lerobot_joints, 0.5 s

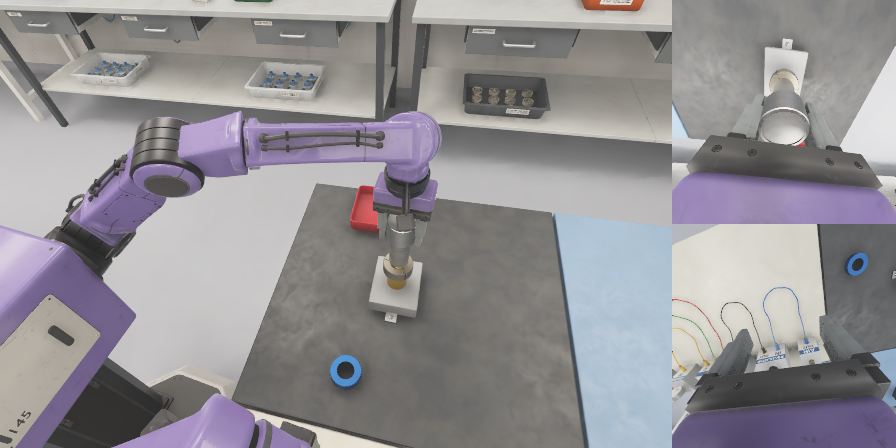R joints 124 -14 54 16 17 -144 85, 586 -28 307, 0 0 -100, 0 100 0, 94. L joints 135 5 -27 54 47 -100 97, 599 416 202, 0 0 -100, -100 -2 0, 53. Torso joints 620. Base. Camera 668 -23 756, -26 59 -76, 94 33 -7
{"right_j1.pos": 123.6, "right_j2.pos": -13.7, "right_j3.pos": 54.5, "right_j4.pos": 15.5, "right_j5.pos": 17.2, "right_j6.pos": -144.5, "right_j7.pos": 85.5, "right_grip.pos": 100, "left_j1.pos": 135.3, "left_j2.pos": 4.6, "left_j3.pos": -27.2, "left_j4.pos": 54.3, "left_j5.pos": 46.8, "left_j6.pos": -100.3, "left_j7.pos": 97.3, "left_grip.pos": 57, "t1.pos": 620.1, "forward.pos": 0.0, "left.pos": 0.0, "turn_left.pos": 0.0}

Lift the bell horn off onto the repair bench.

{"right_j1.pos": 124.9, "right_j2.pos": -12.0, "right_j3.pos": 54.2, "right_j4.pos": 19.5, "right_j5.pos": 15.7, "right_j6.pos": -141.3, "right_j7.pos": 84.2, "right_grip.pos": 100, "left_j1.pos": 133.0, "left_j2.pos": 0.0, "left_j3.pos": -36.7, "left_j4.pos": 54.2, "left_j5.pos": 58.3, "left_j6.pos": -103.0, "left_j7.pos": 170.2, "left_grip.pos": 46, "t1.pos": 621.5, "forward.pos": 0.0, "left.pos": 0.0, "turn_left.pos": 0.0}
